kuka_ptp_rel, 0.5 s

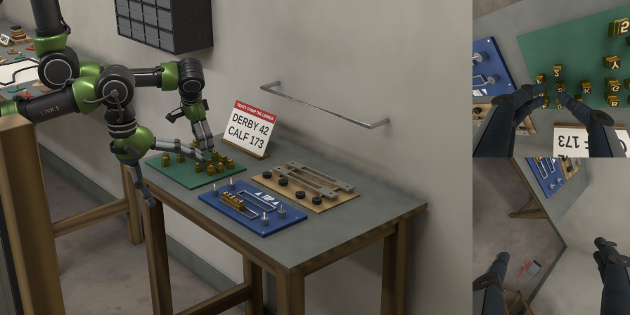R joints 2 -31 135 0 -102 0, 361 -231 229, 67 -2 -74, 74 -2 67, 126, tips 0 -75 146, 12 74 147, -12 74 147. L joints 3 -4 90 -32 -85 -74, 460 282 76, 19 -12 -98, -22 96 -16, 18, tips 0 18 145, 12 -16 146, -12 -17 147. Torso joints 825. Base. Camera 348 -1615 888, 10 91 -41, 99 -13 -4

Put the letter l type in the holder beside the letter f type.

R: PTP_REL {A1 -0.09, A2 0.06, A3 -0.03, A4 -0.02, A5 -0.04, A6 0.09}
L: PTP_REL {A1 31.35, A2 -0.22, A3 -3.03, A4 37.34, A5 24.99, A6 -60.09}
L: GRIP(17.4)
